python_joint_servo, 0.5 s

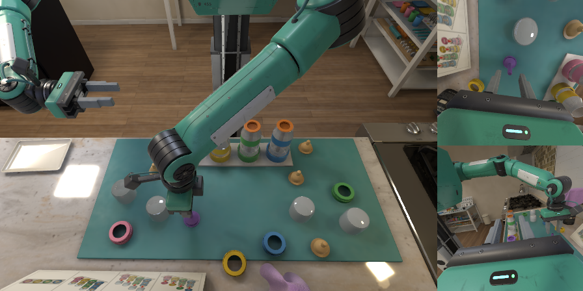R joints 27 73 -46 102 -13 66 -105, 479 -291 296, 0 100 0, 100 0 0, 40. L joints 86 -11 -119 48 -73 66 -34, 667 -120 113, 0 -1 -100, -100 0 0, 40. Torso joints 857. Base. Camera 905 -28 668, -60 -3 -80, -2 100 -2
right.servo_j([0.474, 1.275, -0.804, 1.782, -0.230, 1.155, -1.829])
right.gripper.move(0.040)
left.servo_j([1.503, -0.187, -2.084, 0.843, -1.265, 1.147, -0.593])
left.gripper.move(0.040)
torso.move(0.857)
base.move(0.000, 0.000, 0.000)

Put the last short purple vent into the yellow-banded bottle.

right.servo_j([0.474, 1.276, -0.804, 1.783, -0.230, 1.154, -1.829])
left.servo_j([1.423, -0.223, -2.105, 0.746, -1.289, 1.122, -0.630])
base.move(0.000, 0.000, -0.001)
